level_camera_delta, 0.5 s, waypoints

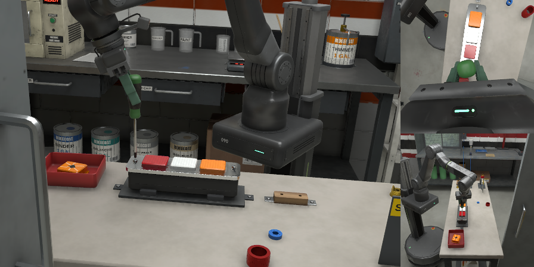R -136 308 1026, 40 91 6, 15 0 -99, 33. Base. Camera 546, 2 36 93, 100 -5 0

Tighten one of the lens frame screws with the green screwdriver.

R500504500499456500490 B500500500
